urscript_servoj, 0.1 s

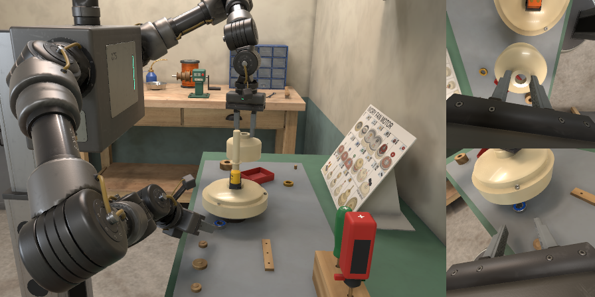R joints 51 55 -115 136 18 -35 -137, 346 -119 55, 44 69 -57, 85 -53 0, 50. L joints 121 20 -120 122 -59 15 -91, 442 157 219, 0 0 -100, -99 17 1, 35. Torso joints 750. Base. Camera 463 -956 539, -7 95 -32, 100 8 2
servoj([0.8973, 0.9623, -2.0015, 2.3817, 0.3077, -0.6139, -2.3945]) # right
rq_move(139) # right
servoj([2.1085, 0.3511, -2.0980, 2.1297, -1.0382, 0.2674, -1.5939]) # left
rq_move(174) # left
set_torso([0.750])
set_base([0.000, 0.000, 0.0000])

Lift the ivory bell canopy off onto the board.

servoj([0.8961, 0.9628, -2.0015, 2.3805, 0.3089, -0.6120, -2.3960]) # right
servoj([1.9845, 0.3308, -2.1474, 2.1186, -1.0075, 0.1208, -1.6008]) # left
rq_move(197) # left
